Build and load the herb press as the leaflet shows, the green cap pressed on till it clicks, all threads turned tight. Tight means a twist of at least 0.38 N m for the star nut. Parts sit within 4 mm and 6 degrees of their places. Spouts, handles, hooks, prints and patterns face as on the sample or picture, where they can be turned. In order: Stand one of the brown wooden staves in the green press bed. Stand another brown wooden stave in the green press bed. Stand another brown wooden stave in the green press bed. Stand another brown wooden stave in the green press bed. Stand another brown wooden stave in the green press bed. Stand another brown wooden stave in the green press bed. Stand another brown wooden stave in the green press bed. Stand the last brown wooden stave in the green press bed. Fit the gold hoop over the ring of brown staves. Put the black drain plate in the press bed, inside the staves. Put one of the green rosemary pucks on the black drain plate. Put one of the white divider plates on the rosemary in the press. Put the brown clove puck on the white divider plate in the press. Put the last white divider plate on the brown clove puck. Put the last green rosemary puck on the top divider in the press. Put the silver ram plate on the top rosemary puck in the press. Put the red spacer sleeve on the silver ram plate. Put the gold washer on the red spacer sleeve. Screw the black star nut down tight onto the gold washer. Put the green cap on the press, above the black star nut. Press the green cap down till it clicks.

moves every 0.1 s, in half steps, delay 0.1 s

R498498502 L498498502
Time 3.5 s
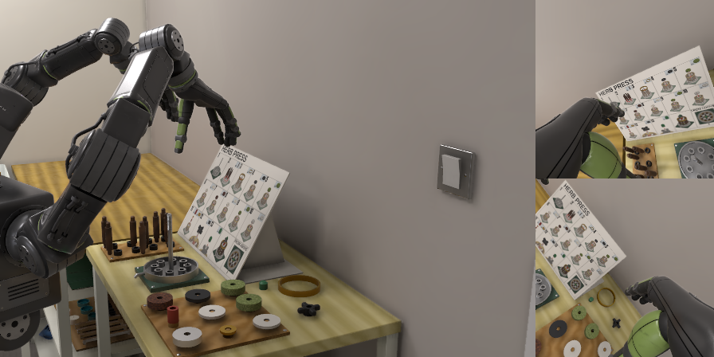C514 R470557566500600500568500573096t515488623i521606624m504606625r487607622l472604602e442550487 L437555634500600501432501427096t515512623i521394624m504394625r487393622l472396602e356537645

B498502494
B493507480
B486514462
B481520448
B478524440
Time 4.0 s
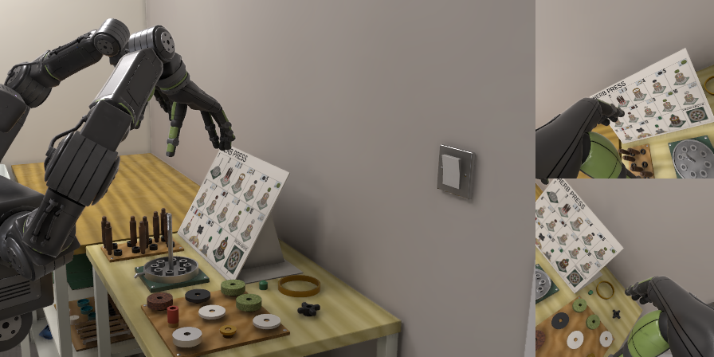C514 R466558558499600500574501568096t515488623i521606624m504606625r487607622l472604602e433550482 L438556627500600501426500432096t515512623i521394624m504394625r487393622l472396602e356537645

B478525438
B480522444
B485516457
B492509475
hold
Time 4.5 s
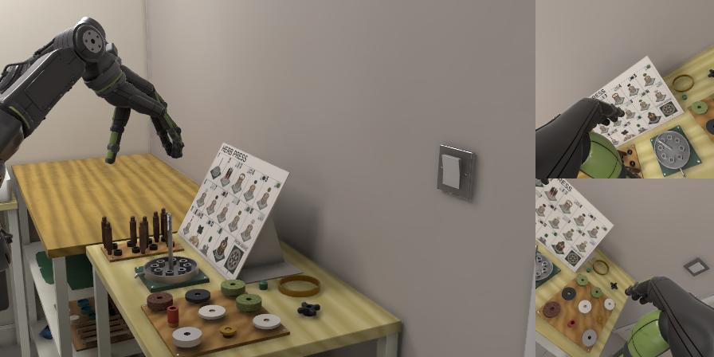C514 R445557537500600501585500552096t515488623i521606624m504606625r487607622l472604602e399550469 L431555611501600501414501448096t515512623i521394624m504394625r487393622l472396602e357537644

hold
hold
L496498501
hold
hold
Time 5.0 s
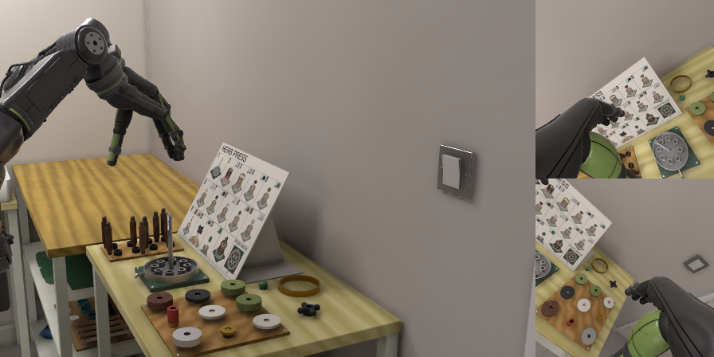C514 R446557537499600501586500552096t515488623i521606624m504606625r487607622l472604602e397550468 L433555611500600501414500448096t515512623i521394624m504394625r487393622l472396602e357537644

hold
hold
hold
Li499500500m500505500r500501500
Li497500500m500529496r500518501l500505503
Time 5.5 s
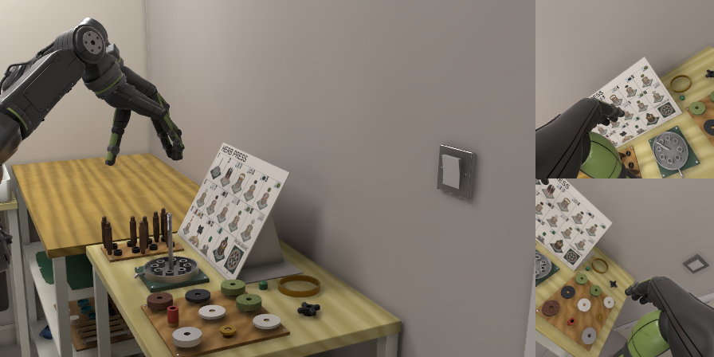C514 R446557537500600501586500552096t515488623i521606624m504606625r487607622l472604602e396550468 L432555610500600501414501449096t515512623i521394624m504394625r487393622l472396602e357537644

Li496500500m501553477r500547490l503533506
Li495500500m502552460r502562461l507560489
Lm502530456r503543450l507557460
Lm501510472r502517458l502529455
Lm500501489l501505470
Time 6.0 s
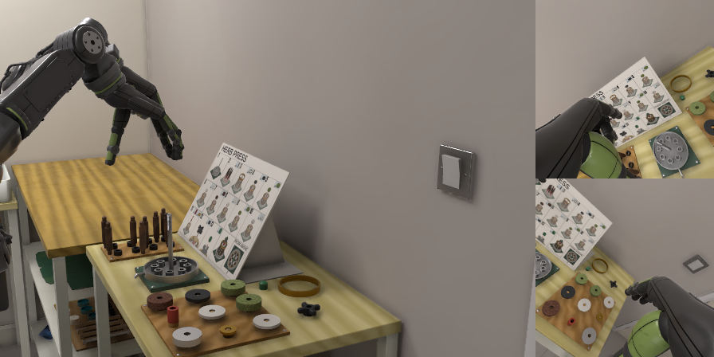C514 R446557537500600501586500552096t515488623i521606624m504606625r487607622l472604602e396550468 L432555611500600501414501448072t515512623i515395624m506455581r490459579l478462579e357537644

Lm500501497
Lr500500498l500500496
Lr500500499l501500498
hold
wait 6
L497508510t500489502i500517502
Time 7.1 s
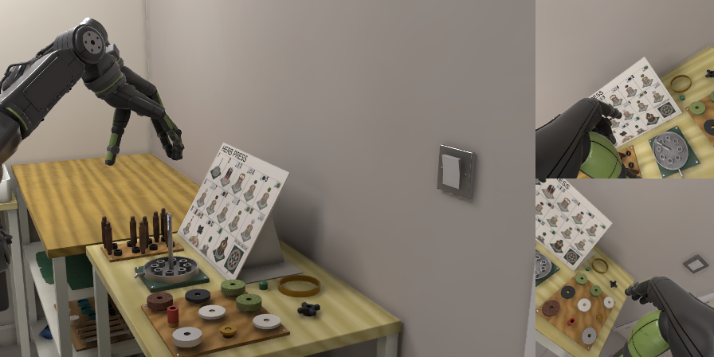C514 R446557537500600501586500552096t515488623i521606624m504606625r487607622l472604602e396550468 L432555611500600501414501449072t515512623i515395624m506456575r490460566l479461560e357537644

L494520517
L492540533t500487501i500514501
L488556545t500490500i500510500
L487572555t500491500i500510500
L486578561t500491500i500510500e477528568
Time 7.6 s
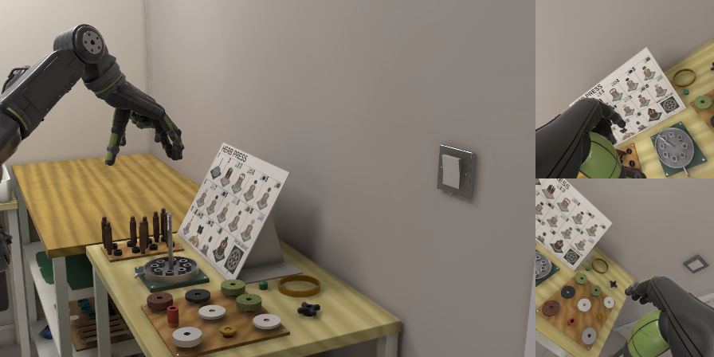C514 R446557537500600501586500552096t515488623i521606624m504606625r487607622l472604602e396550468 L430565618501600501414501449045t515496625i515416626m506456575r490460566l479461560e355540653

L484582562t500491500i500511500
L484582560t500492500i500505500
R498498502 L484582560t500492499i500506499
L484582562t500491500i500503500
L484582562t500498499i500506499m500500499e471540551
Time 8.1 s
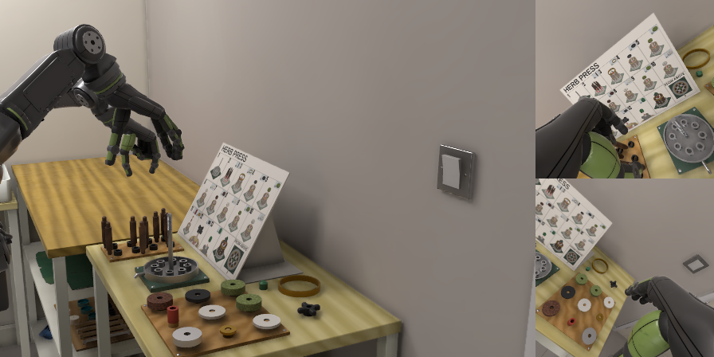C514 R446557537500600501586500552096t515488623i521606624m504606625r487607622l472604602e397550468 L427588634500600501414501449026t515483625i515428625m506457575r490460566l479461560e349549671

L486582561t501485497i502519495m500500497r500500498l500499498e469540548
L484580560t500496499i500505499m500500499r500500499l500499500e472544547
L484580560t501482496i502513496m500500499r500500498l500499498e472546545
L487576555t499504502i499489503m500500502r500500501l500500501e473542537
L488568547
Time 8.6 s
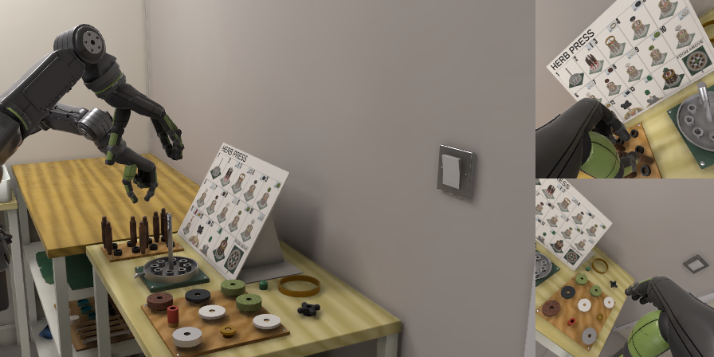C514 R446557537500600501586500552096t515488623i521606624m504606625r487607622l472604602e397550468 L423610650500600500414500449003t516468622i517442622m506457573r490460565l479460558e342561684

L492550531t499509502
L494530517
L497512508
hold
hold
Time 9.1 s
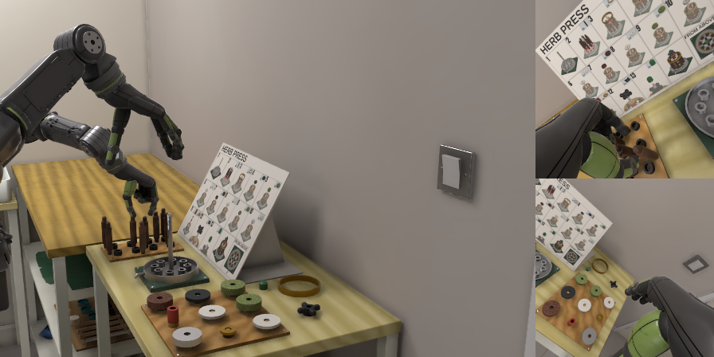C514 R446557537500600501586500552096t515488623i521606624m504606625r487607622l472604602e396550468 L421620656500600501414500449018t515476624i515430626m506457574r490460566l479461560e338568688

hold
hold
hold
L498496502
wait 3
L500512502498502500500t500494500i499506500
L500524502
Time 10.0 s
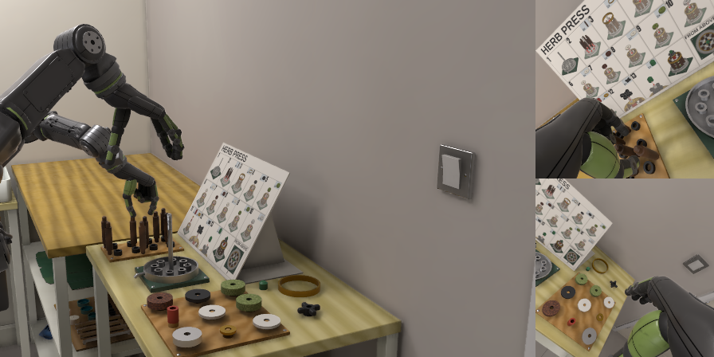C514 R446557537500600501586500552096t515488623i521606624m504606625r487607622l472604602e396550468 L421620656500600500414500449018t515476624i515430626m506457574r490460566l479461560e338568689

L500530502i500506500
L498526500t500496500i501507500
L498516500t500496500i501507500
L498506502i501507500
L500502502t500496500i501507500
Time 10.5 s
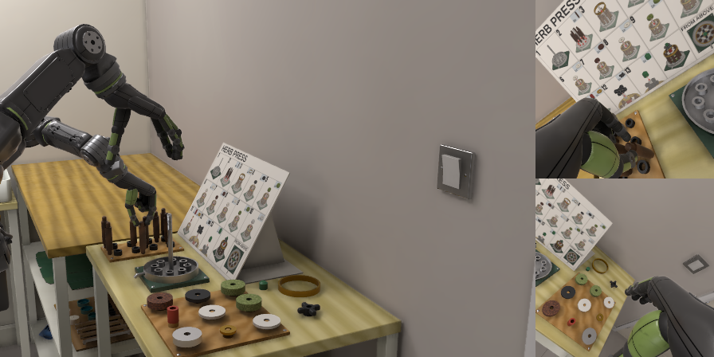C514 R446557537500600501586500552096t515488623i521606624m504606625r487607622l472604602e396550468 L421626656500600500414500449004t515468624i516441626m506457574r490460566l479461560e339571690

Lt500496500i501507500
Lt500499500i500504499
Lt501494498i501507497m500500499r500500499l500500499
Lt501489496i501509495m500500497r500500497l500500497
Lt502485495i502508496l501500497
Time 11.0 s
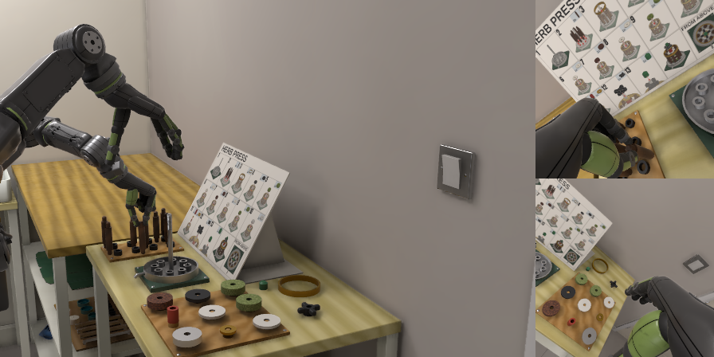C514 R446557537500600501586500552096t515488623i521606624m504606625r487607622l472604602e396550468 L422626656500600500414500449002t515469625i516447626m506457574r490460566l478461559e339571690

Lt502484496i502510496m500500497r500500497
L498498500t501486496i502514495m500500497r500500497l501499498
Lt501487497m500500497l501499498
Lm500500497r500500497l500500498
L500492502m500500497r500500497l500500498
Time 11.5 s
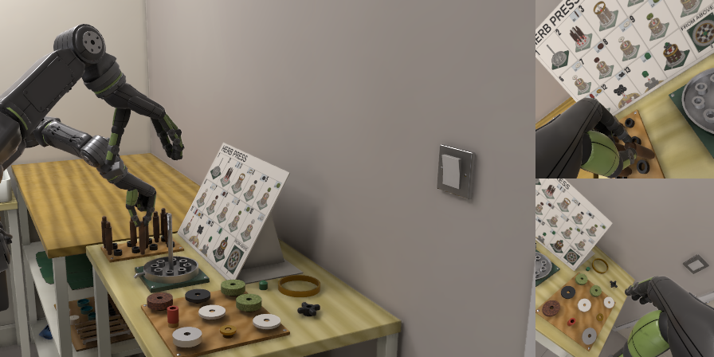C514 R446557537500600501586500552096t515488623i521606624m504606625r487607622l472604602e396550468 L421627656500600500414500449000t515466624i516445626m506457569r490460561l479460555e339571690

L500482502
L505470495m500500497r500499497l500499498
L516460482500498498500e518474482
L535456462500496498500e543466467
L552458444500494498500m500499498r500499499l500499499e565464452
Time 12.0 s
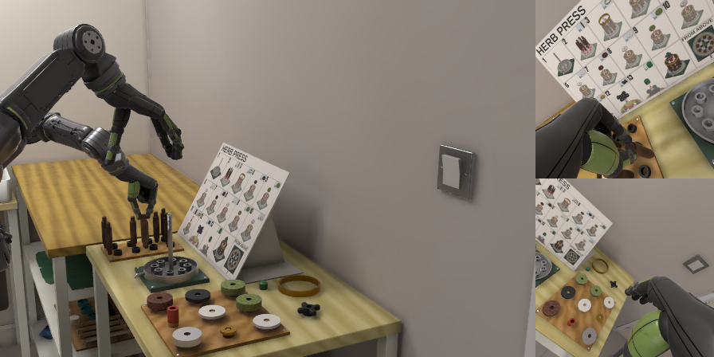C514 R445557537500600500586500552096t515488623i521606624m504606625r487607622l472604602e397550468 L424620654501600500414501448000t515466625i516445626m506456565r490459557l478459552e340568688

L563462434500492500500
L566462430500492498500
L566462430500492498500r499499499l500500499
L563462432502492498500
L563470432502492498500e565482420
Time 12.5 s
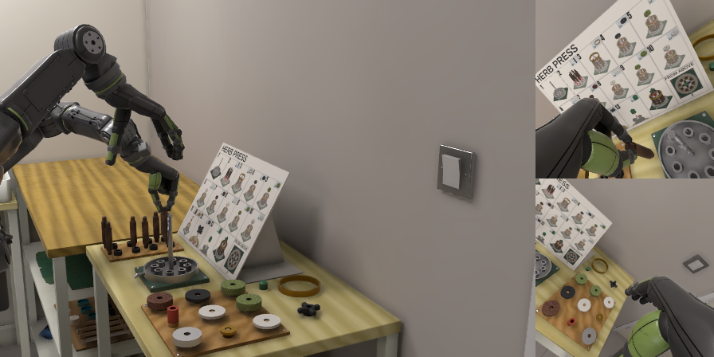C514 R446557537500600501586500552096t515488623i521606624m504606625r487607622l472604602e396550468 L442610636501600500418501442001t515466625i516445626m506455563r490458556l478458551e359560673

L563488434500492498500e563492417
L551516446500492498500
L528552469500492498500
L511560489501492496500
L502546498
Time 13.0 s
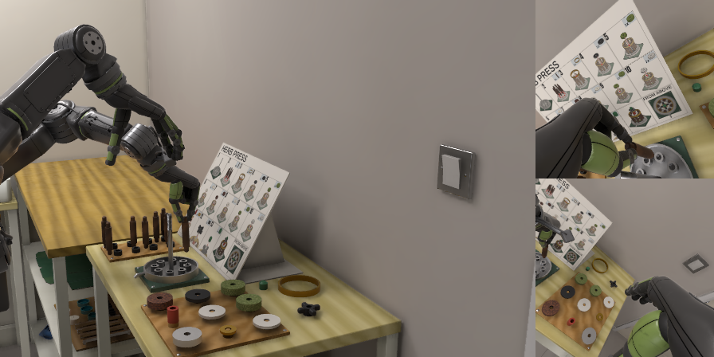C514 R446557537499600501586500552096t515488623i521606624m504606625r487607622l472604602e396550469 L455614622502600502423503436001t515466625i516445626m506455563r490458556l478458551e375561655

L498524502
L496508501
hold
hold
hold
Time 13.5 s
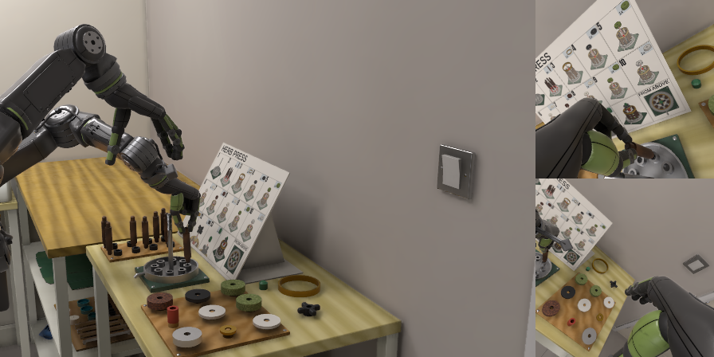C514 R446557537500600501586500552096t515488623i521606624m504606625r487607622l472604602e396550469 L455619622503600502424504435001t515466625i516445626m506455563r490458556l478458551e376564655

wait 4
L498498502500500502500
L498502502499500504500
L500504502499500506500
L500506502
L500510502498500502500
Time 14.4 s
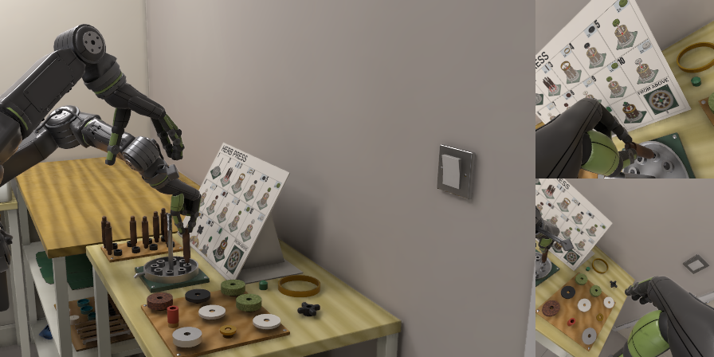C514 R446557537500600501586500552096t515488623i521606624m504606625r487607622l472604602e396550469 L455619623500600502424501435001t515466625i516445626m506455563r490458556l478458551e377564655

L498514502
L498516502
L498512502e505500495
L498506502
hold
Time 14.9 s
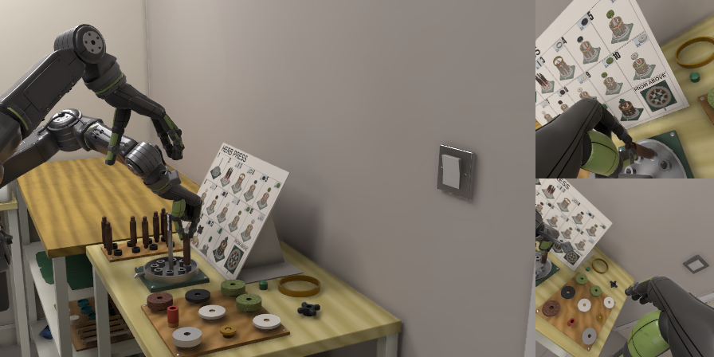C514 R446557537500600501586500552096t515488623i521606624m504606625r487607622l472604602e396550469 L455623623499600501424500435001t515466625i516445626m506455563r490458556l478458551e378566655

L498498500500500500500
L498498500
Lt502490497i502510497
Lt501497499i501504499
Lt500501500i500499500
Lt500503500i500497500
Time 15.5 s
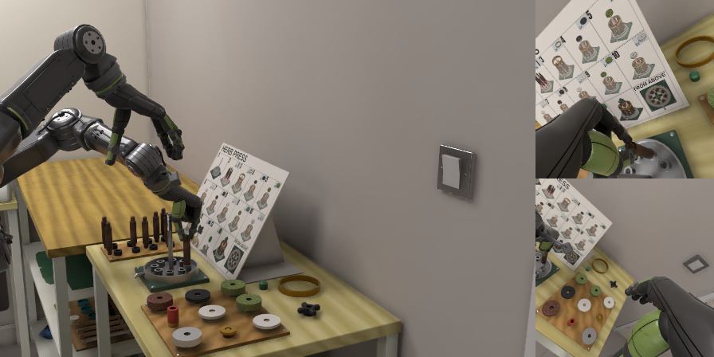C514 R446557537500600501586500552096t515488623i521606624m504606625r487607622l472604602e396550469 L455624623499600501424500435001t515466625i516444626m506455563r490458556l478458551e378566655

L498496502t500505500i499495500
L498486502t500514499i498483498m500500502r500500503l501501504
L498472502t500509500i499487499m500501507r500501503l500501503
L498450502500504500500t500505500m500501505r500502507l501502505
L496430503500508500500t500499500i500499500r500500504l500500503
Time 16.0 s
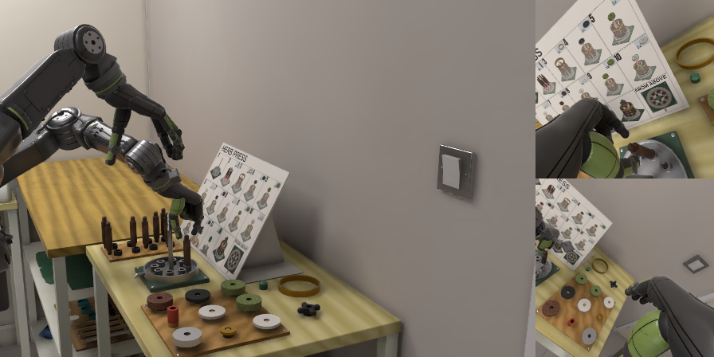C514 R446557537499600501586500552096t515488623i521606624m504606625r487607622l472604602e396550469 L455621623499600501424500435019t515478624i515431625m506456566r490458558l478459553e377565655

L492416515500512500500m500501504r500500503l500500503
L486418530500514500500r500500502l500500502e467470518
L476452559500514500500r500500502e458484545
L467492582498514500500m500500502r500500502l501500501e449504570
L465520594498514500500m500499502r500500502l501500501e445520580
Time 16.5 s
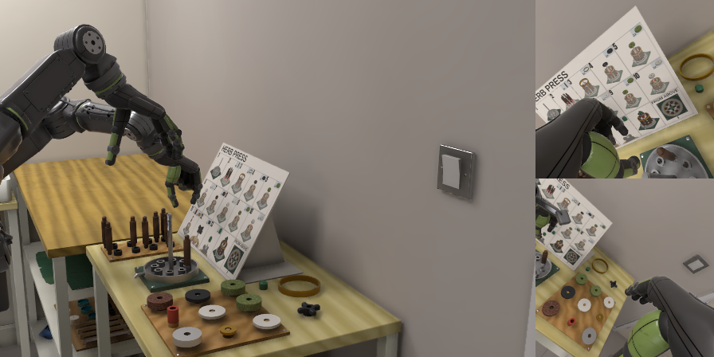C514 R446557537499600501586500552096t515488623i521606624m504606625r487607622l472604602e396550469 L453603629499600501417500444019t515477624i515429625m506458572r490459564l478460558e370559660

L465530596500514500500e444528575
L464532592500512500500r500501501l500501501e443530569
L464532590500512500500r500501501e439532563
L464530592500512498500e438534558
L464532590500512500500e439538552
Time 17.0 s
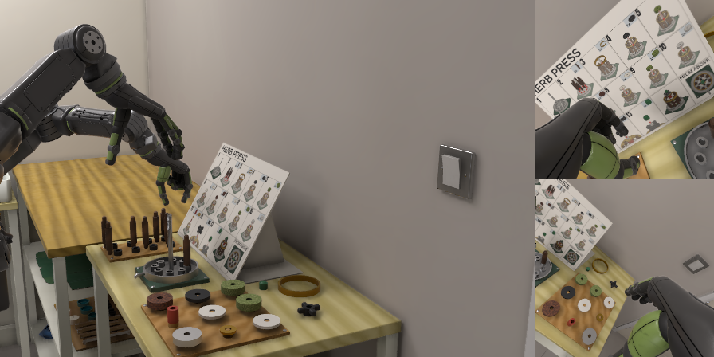C514 R446557537499600501586500552096t515488623i521606624m504606625r487607622l472604602e397550468 L443611654500600500411500455019t515477624i515429625m506457574r490460566l478461559e354566680

L465530584500512500500e444534543
L470528573500510500500
L479520552500506500500
L488518529500504500500
L494508511
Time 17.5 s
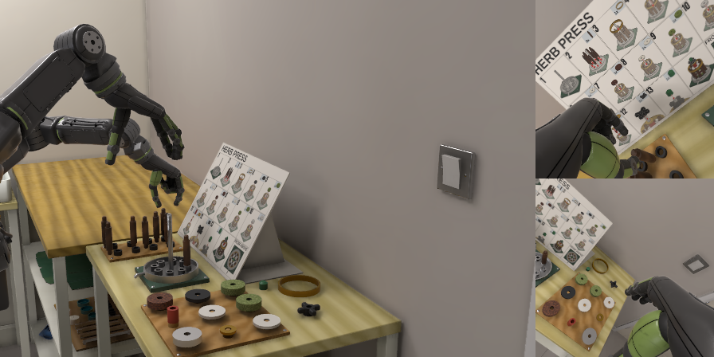C514 R446557537500600501586500552096t515488623i521606624m504606625r487607622l472604602e397550468 L435619674500600500407500463019t515477624i515429625m506457574r490460566l478461559e341574690

hold
hold
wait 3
L500498498
hold
hold
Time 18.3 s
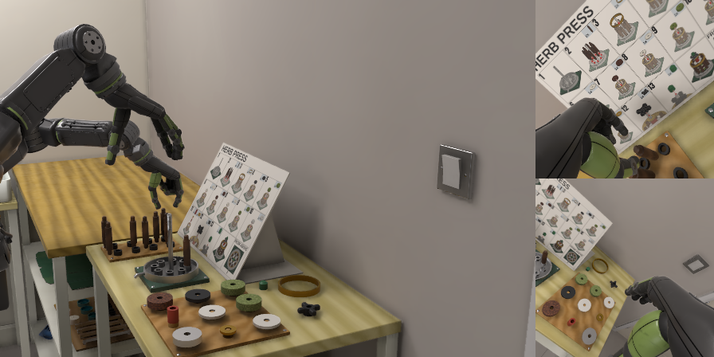C514 R446557537500600501586500552096t515488623i521606624m504606625r487607622l472604602e397550468 L435620675500600500407500464019t515477624i515429625m506457574r490460566l478461559e340575691

hold
L498512502t500495500i500504500
L498524502498502500500
L498528502t500495500i500505500
L498524502t500496500i500505500
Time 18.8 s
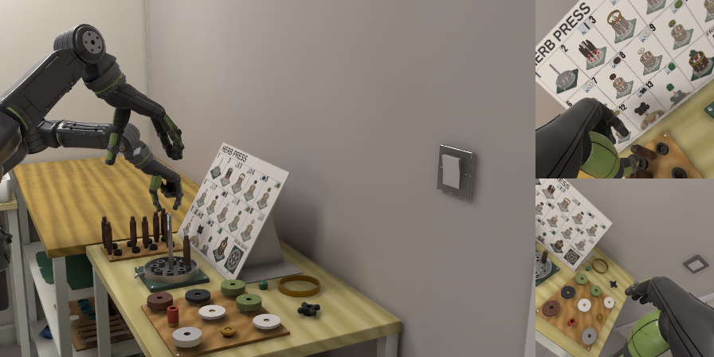C514 R446557537500600501586500552096t515488623i521606624m504606625r487607622l472604602e397550468 L435623675500600500406500465014t515474624i515432625m506457574r490460566l478461559e340577691

L498516502t500496500i500505500
L498506502t500496500i500505500
Lt500496500i501505500
Lt500496500i501505500
Lt500496500i501505500
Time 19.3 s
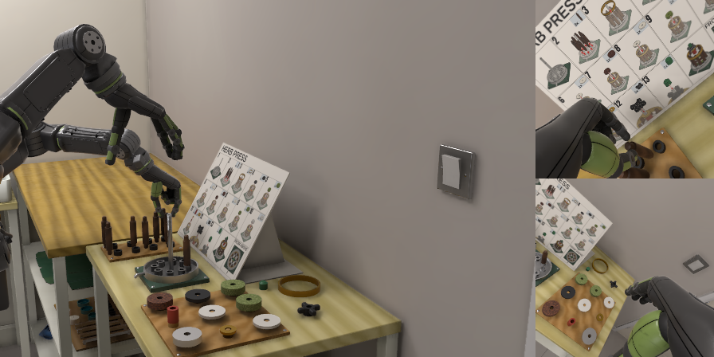C514 R446557537500600501586500552096t515488623i521606624m504606625r487607622l472604602e397550468 L435627675500600499406500465005t515468624i515439625m506457574r490460566l478461559e340578692

Lt500496500i500505500
Lt500498499i500503499
Lt501493497i501506497m500500498r500500498l501500499
Lt501489496i502509496m500500497r500500497l501499497
Lm500500497r500500497
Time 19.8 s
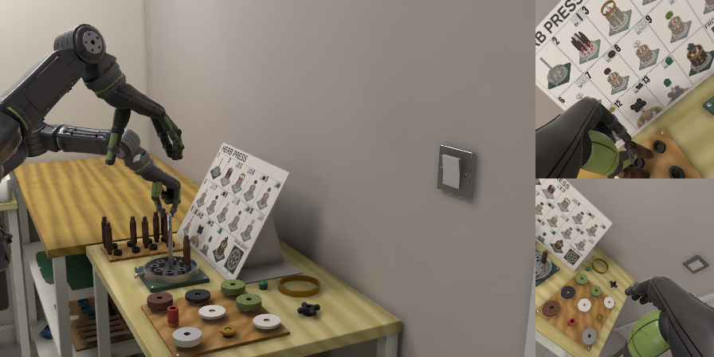C514 R446557537500600501586500552096t515488623i521606624m504606625r487607622l472604602e397550468 L435626676500600499406500465001t515465624i516442625m506457574r490460566l478461559e340578692

Li501509497m500500497r500500497l501499497
L500486500i501510497m500500497r500500497
L500470500m500500497r500500497l500500498
L498448498m500500497r500500497l500500498e499474492
L501434492t501490497m500500497l500500498e506468487
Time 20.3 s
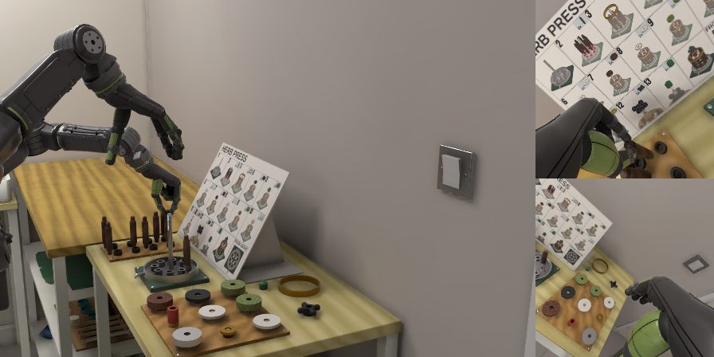C514 R446557537500600501586500552096t515488623i521606624m504606625r487607622l472604602e397550468 L435624676500600499406500465000t515464624i516443625m507456569r490460561l479460555e340577692

L520432468500506498500m500500497r500499497l500499498e525468479
L538440440500512498500e546470470
L547456417500516498500m500500497l500499498e557474463
L544468407500516498500e558478461
L535474400500516498500m500499498r500499499l500499499e554480461
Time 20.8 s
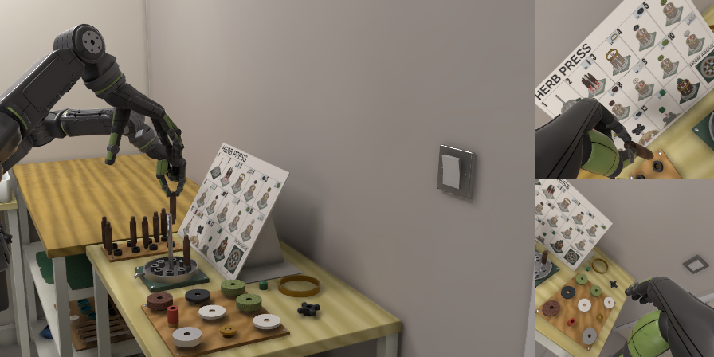C514 R446557537500600500586500552096t515488623i521606624m504606625r487607622l472604602e396550468 L442608664501600500404501472000t515464624i516443625m507456565r490459557l478459552e348569685

L525474398500516498500e548480460
L517476397500516498500e544480459
L513474397500516498500r499498499e540480457
L513476397500516498500e540480453
L511482397498516498500e538484453
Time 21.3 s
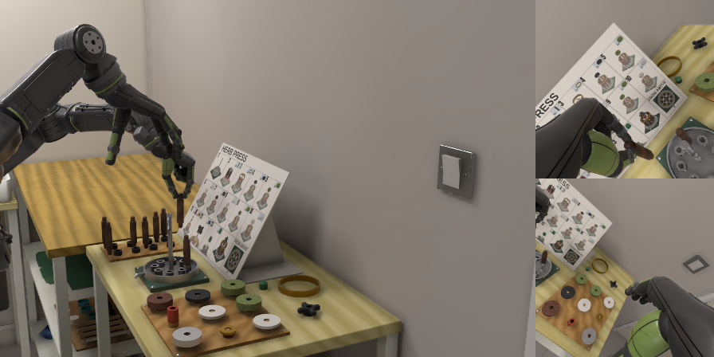C514 R446557537500600501586500552096t515488623i521606624m504606625r487607622l472604602e396550468 L450602637502600500401502487000t515464624i516443625m507455563r490458556l478458551e360564674

L510512409498516498500
L508544426500512498500
L503570458500506498500
L500578484
L498564500498502500500
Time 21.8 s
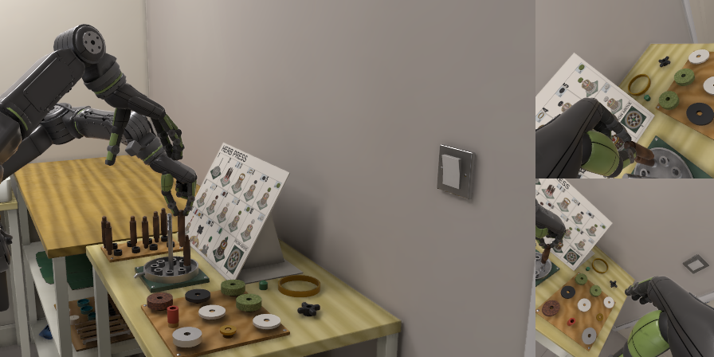C514 R446557537500600501586500552096t515488623i521606624m504606625r487607622l472604602e396550469 L453609615503600501400503498000t515464624i516443625m507455563r489457556l478458551e370565666

L498538502e503512504
L498516502
hold
hold
hold
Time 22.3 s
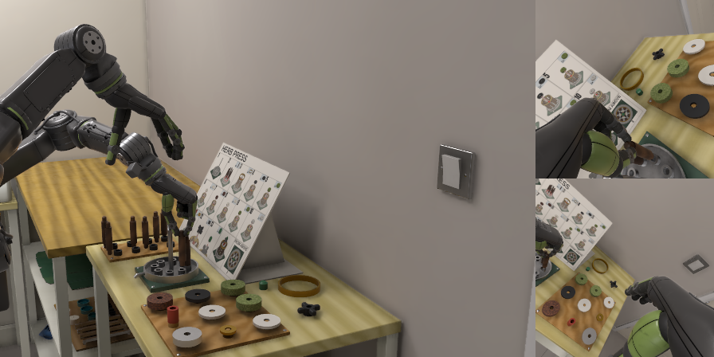C514 R446557537499600501586500552096t515488623i521606624m504606625r487607622l472604602e396550469 L453619615503600500400503499000t515464624i516443625m507455563r489457556l478458551e371568667

hold
hold
L497498504
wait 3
L494504501
L492508503500500498500
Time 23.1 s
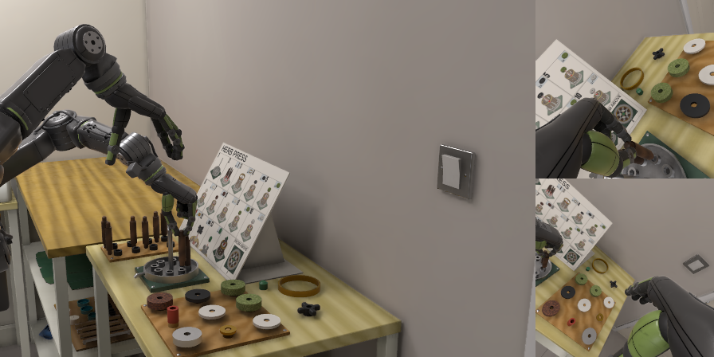C514 R446557537500600501586500552096t515488623i521606624m504606625r487607622l472604602e396550469 L453619615503600500400503499000t515464624i516443625m507455563r489457556l478458551e371568667

L494514503
L496516501
L496518499
L498514500
L498508502
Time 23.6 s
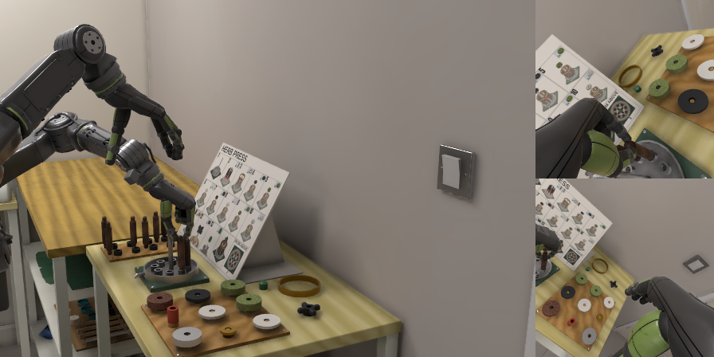C514 R446557537500600501586500552096t515488623i521606624m504606625r487607622l472604602e396550469 L452623615504600500400504499000t515464624i516443625m507455563r489457556l478458551e371570668

hold
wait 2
Lt501495498i501505498
Lt500499500i500501500
Lt500502500i500498500
L498496502500498498500t500504500i499496500
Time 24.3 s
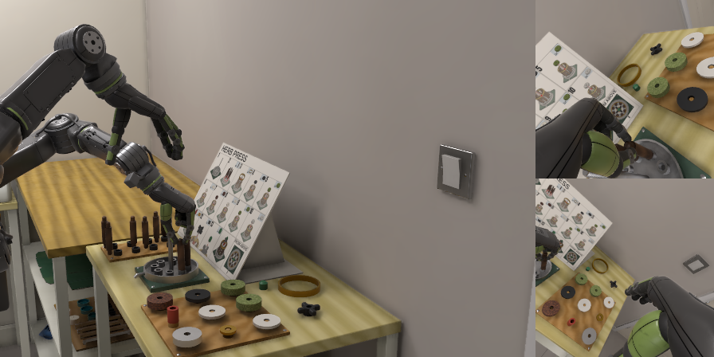C514 R446557537500600501586500552096t515488623i521606624m504606625r487607622l472604602e396550469 L452624615504600500400504499001t515465624i516442625m507455563r489457556l478458551e371571669

L498484502t500511500i499489500m500500502r500501502l500501501
L498468500500502500500t500511500i499488500m500503504r501504504l501503503
L500442500500504500500t500507500i500492500m500500505r500501505l501502506
L496420503500506502500i500497500m500500506r500501503l501502505
L478414515500510502500m499500506r500499504l500500502e473466507
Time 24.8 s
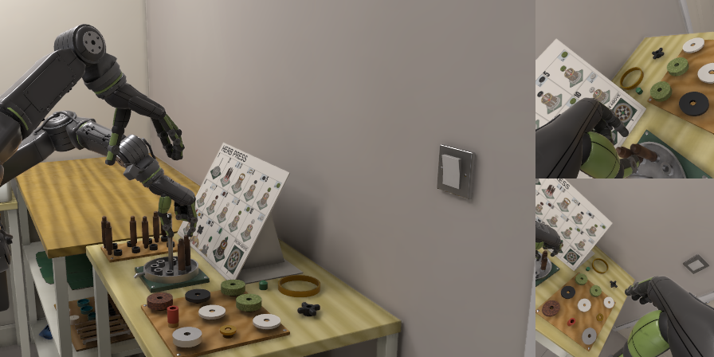C514 R446557537499600501586500552096t515488623i521606624m504606625r487607622l472604602e396550469 L452618615505600500400505500018t515477624i515430625m507457566r490460560l478460554e370568668

L458424531500512502500m499500506r500499503l500500502
L435462550502512502500m500501503r500499503
L417502562502510502500m500500502r500500502
L413524567500510502500l501500502
L413528565500510502500r500501501e413526563
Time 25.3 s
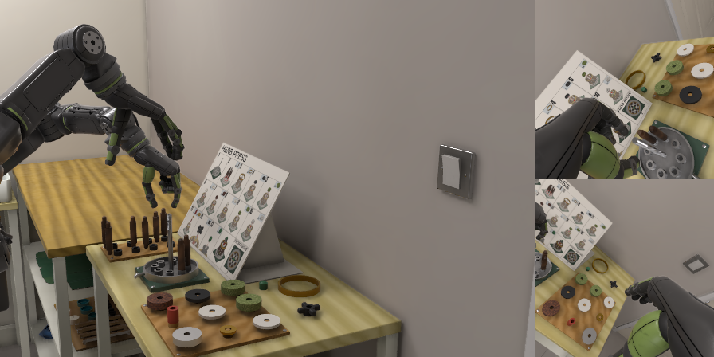C514 R446557537499600501586500552096t515488623i521606624m504606625r487607622l472604602e396550468 L439605624503600500400503509019t515477624i515429625m506457573r490458564l478461558e357565678

L413530565500510502500r500501501e408528557
L413528563500508502500
L413528565500508502500
L413530565502510502500
L419530562501510504500
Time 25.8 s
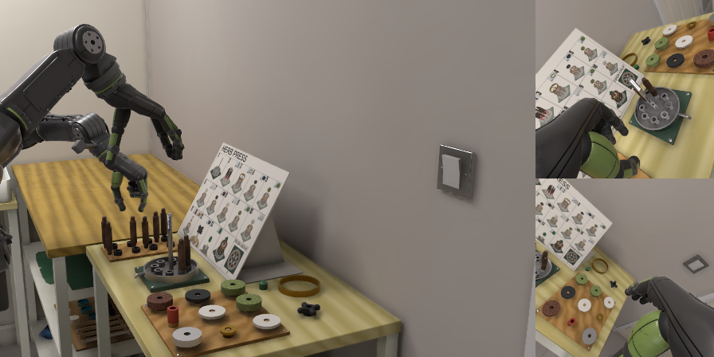C514 R446557537499600501586500552096t515488623i521606624m504606625r487607622l472604602e397550468 L416613642502600500402502518019t515477624i515429625m506457574r490460566l479461559e332574693

L430528553499508504500
L451522538500506502500e436526508
L471516522e459512503
L489508509
L498504502
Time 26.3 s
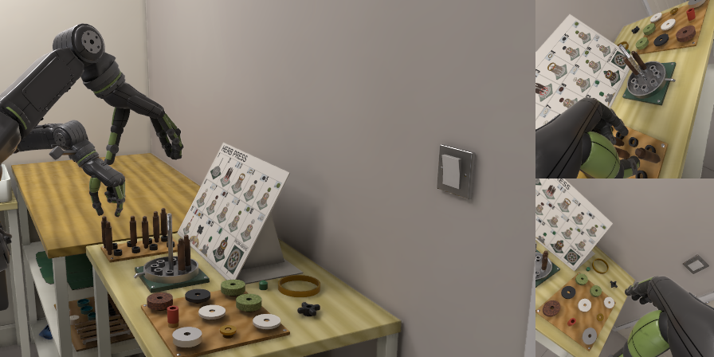C514 R445557537500600501586500552096t515488623i521606624m504606625r487607622l472604602e397550468 L400619654501600500403501524019t515477624i515429625m506457574r490460566l479461559e312583697

hold
hold
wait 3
L502498500
hold
hold
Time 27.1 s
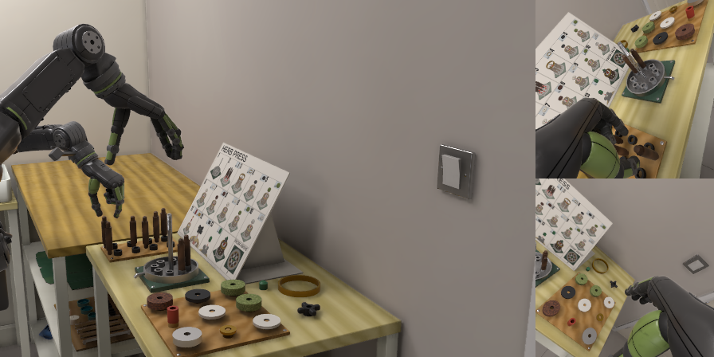C514 R445557537500600501586500552096t515488623i521606624m504606625r487607622l472604602e397550468 L400620654501600500403500524019t515477624i515429625m506457574r490460566l479461559e311583697

hold
L498514500500502500500t500496500i500505500
L498528500
L500532500500502502500t500496500i500506500
L500526500t500497500i500506500
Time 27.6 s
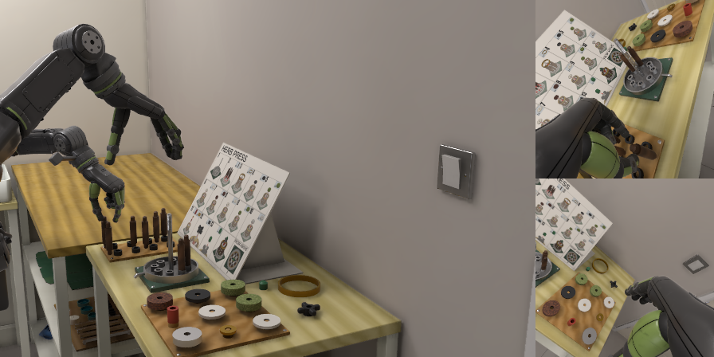C514 R445557537500600501586500552096t515488623i521606624m504606625r487607622l472604602e397550468 L400624654500600500403500525013t515474624i515433626m506457574r490460566l479461559e311585697

L500518500t500497500i500506500
L500508500t500497500i500506500
L500502500t500496500i501506500
Li501506500
Lt500496500i501506500
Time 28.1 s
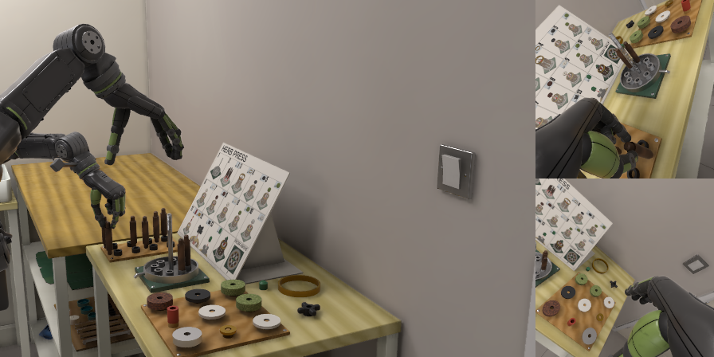C514 R445557537500600501586500552096t515488623i521606624m504606625r487607622l472604602e397550468 L400627654500600500403500525004t515469624i516442626m506457574r490460566l479461559e312586698

Lt500496500i500503500
Lt500497499i500505498
Lt500494498i501508497m500500498r500500498l500500498
Lt501493498i502509497m500500497r500500497
Lt501489498i502510497m500500497l500500497
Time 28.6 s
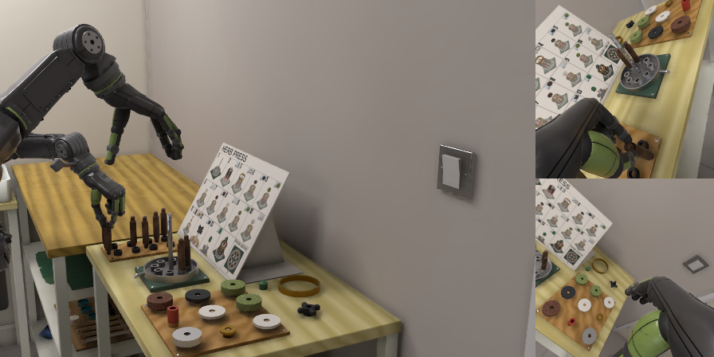C514 R445557537500600501586500552096t515488623i521606624m504606625r487607622l472604602e397550468 L400627654500600500403500525002t515468624i516445626m506457573r490460564l479461558e312586698

L500496500t501489497i502511496m500500497r500500497
L500486500t501488496i501512495m500500497r500500497l501499498
L502472500i502513495m500500497l501499498
L509456491500506500500t502489497i502511496m500500497r500500497l501499498
L525446477498512498500t501493499i501507498m500500497l500500498
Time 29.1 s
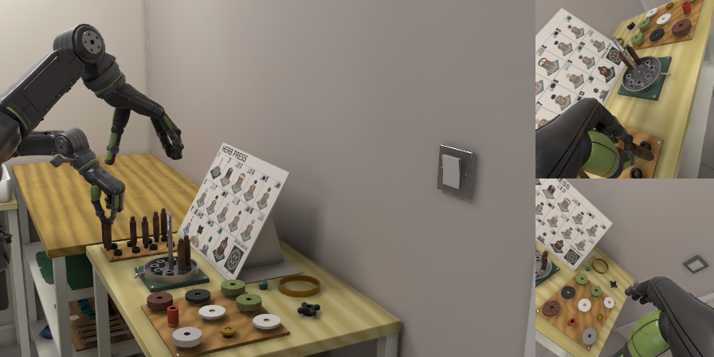C514 R445557537500600501586500552096t515488623i521606624m504606625r487607622l472604602e397550468 L400623653500600500403500526001t515467624i516446626m506457568r490460560l479460555e312585697

L550458454500516498500t501494499i500506498r500499498l500500498e568466491
L571476433500518498500m500499499e595466484
L581488422500520500500r500499500e608470476
L583492422498520500500t501493498i501507498l500500501e607478470
L583492424498518498500t501492498i501508498e602482463
